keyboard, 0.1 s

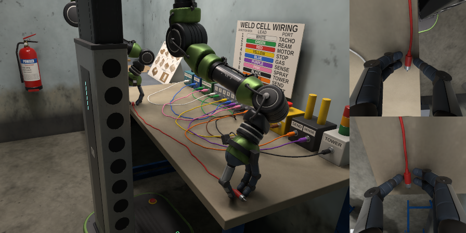R 170 420 556, 0 100 0, 88 0 47, 21, tips 0 -19 145, 12 19 146, -12 18 147. L -199 417 1249, 0 100 0, -98 0 -21, 22, tips 0 20 145, 12 -19 147, -12 -19 147. Base. Camera 436, 1 37 93, 100 -2 0

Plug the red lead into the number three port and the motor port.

-
